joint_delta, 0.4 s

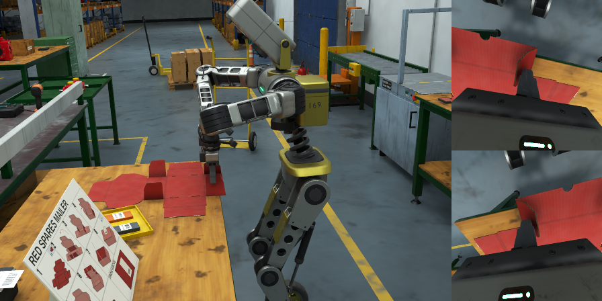R joints 91 34 -115 125 -103 70 -87, 313 -107 860, 0 0 -100, 2 100 0, 0. L joints 88 32 -111 123 76 -73 92, 317 92 860, 0 0 -100, 1 100 0, 0. Torso joints 422. Base. Camera 391 1756 1514, -7 -95 -31, -100 9 -3

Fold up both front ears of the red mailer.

R459458490461464483521500 L460460488461464516515500 B500500500
